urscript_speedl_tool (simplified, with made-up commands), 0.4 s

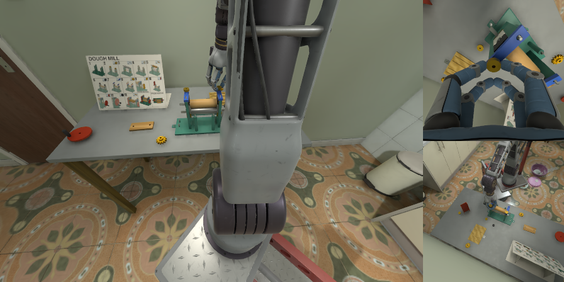R 21 286 612, -13 99 12, -67 0 -74, 21, tips 18 -18 147, 18 19 146, -18 6 146, -18 -6 146. Base. Head -51 47. Camera 480, 0 73 68, 100 0 0

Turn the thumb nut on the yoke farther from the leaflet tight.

speedl(in_tool([0.013, -0.028, 0.000, 0.33, 0.00, 1.89]), a=5)
rq_move(248)
set_thumb([-0.002, 0.054, -0.036])
set_index([0.000, -0.070, -0.056])
set_middle([0.000, -0.068, -0.067])
set_ring([0.000, 0.067, -0.064])
set_base([0.000, 0.000, 0.000])
set_head([0.00, 0.00])
